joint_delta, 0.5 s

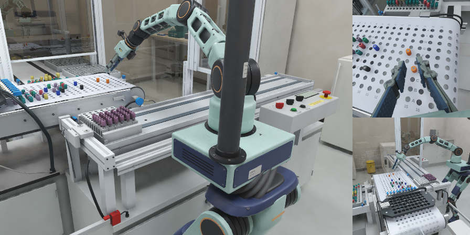R joints 23 61 31 52 2 33 -43, 864 -41 144, 65 29 -71, 42 -91 1, 26. Torso joints 336. Base. Camera -480 624 472, 72 -59 -37, -63 -78 2

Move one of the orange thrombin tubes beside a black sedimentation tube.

R485537500447498510494500 B500500500
